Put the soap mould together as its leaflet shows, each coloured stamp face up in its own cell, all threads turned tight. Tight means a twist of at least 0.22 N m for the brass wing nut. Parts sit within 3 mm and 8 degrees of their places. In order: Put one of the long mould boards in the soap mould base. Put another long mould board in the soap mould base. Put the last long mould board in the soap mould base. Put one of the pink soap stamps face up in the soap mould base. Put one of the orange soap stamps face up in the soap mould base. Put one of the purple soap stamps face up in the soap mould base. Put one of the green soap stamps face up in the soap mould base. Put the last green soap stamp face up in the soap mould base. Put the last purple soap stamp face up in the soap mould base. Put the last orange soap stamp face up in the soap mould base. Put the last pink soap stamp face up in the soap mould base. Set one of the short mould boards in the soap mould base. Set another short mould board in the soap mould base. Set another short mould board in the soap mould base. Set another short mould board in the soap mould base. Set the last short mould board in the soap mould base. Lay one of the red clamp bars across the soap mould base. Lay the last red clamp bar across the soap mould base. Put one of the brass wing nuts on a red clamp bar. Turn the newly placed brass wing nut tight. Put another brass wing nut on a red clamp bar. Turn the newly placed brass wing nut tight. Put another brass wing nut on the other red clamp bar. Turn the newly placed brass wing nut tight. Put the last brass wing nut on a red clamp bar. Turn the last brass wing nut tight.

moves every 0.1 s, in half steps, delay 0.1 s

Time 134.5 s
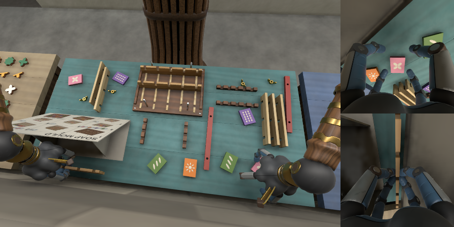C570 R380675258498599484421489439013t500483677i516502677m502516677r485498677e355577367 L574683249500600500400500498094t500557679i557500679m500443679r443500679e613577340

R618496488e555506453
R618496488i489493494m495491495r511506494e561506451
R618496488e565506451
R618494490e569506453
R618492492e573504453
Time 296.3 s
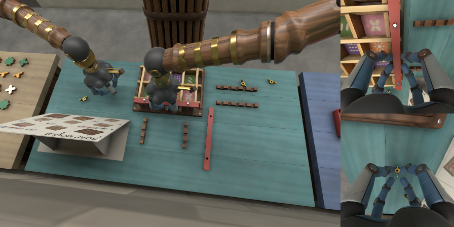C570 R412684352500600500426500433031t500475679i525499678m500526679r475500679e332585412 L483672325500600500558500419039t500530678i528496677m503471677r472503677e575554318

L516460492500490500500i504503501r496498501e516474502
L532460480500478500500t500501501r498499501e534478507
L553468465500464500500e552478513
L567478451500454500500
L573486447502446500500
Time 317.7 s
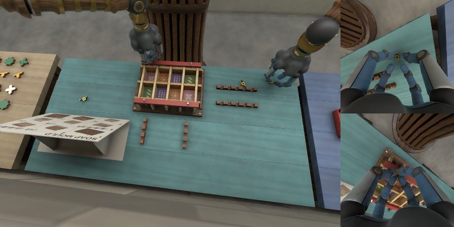C570 R465665380501600500596499472012t500484678i517500678m500516678r485500678e377549348 L612684357500600500598500522032t500526679i526500679m500475679r475500678e659534405

R494500504
hold
R498500502 L498498502
hold
hold
R498502500
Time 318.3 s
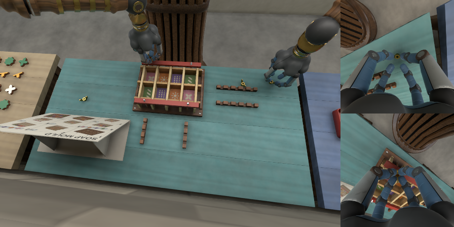C570 R464665380501600500596499472012t500484678i517500678m501516679r485500678e376549349 L612684356500600500598500522032t500526679i526500679m500475679r475500678e659534405

R498504500500500502500
R498506500
R498508500e506498496
R498506502
R498504502
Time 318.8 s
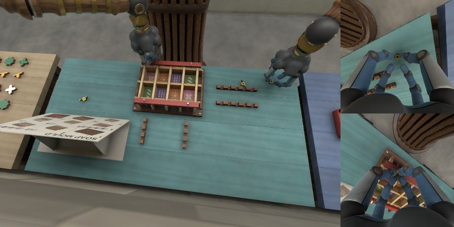C570 R464667380500600500596500472012t500484678i517500678m501516679r485500678e378549348 L612684356500600500598500522032t500526679i526500679m500475679r475500678e659534405

R498504502
hold
hold
R498498502m500489494r510500495
hold
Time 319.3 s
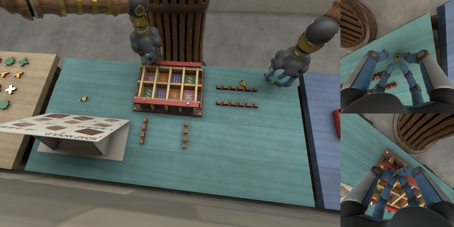C570 R464668380500600500596500472012t500484678i517500678m501516679r485500678e378550348 L612684356500600500598500522032t500526679i526500679m500475679r475500678e659534405

R498502502
R498506502500506498500
R498506502500540498500
R498502502500578500500e451564559
R496500504500596500500 L496498502
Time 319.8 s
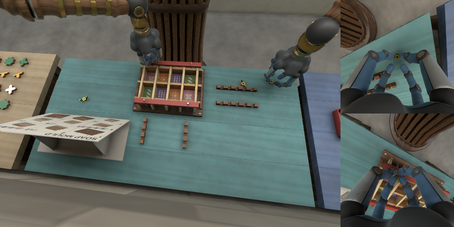C570 R464669380500600500588500452012t500484678i517499678m502516678r485501678e374553352 L612684356500600500598500522032t500526679i526500679m500475679r475500678e659534405

R498500504500602500500m497489494r509498495e453584585
R498502502498602500500
R498502502498602500500
R498500502500600500500t501507496i488502494e481580596
R498500502500600500500
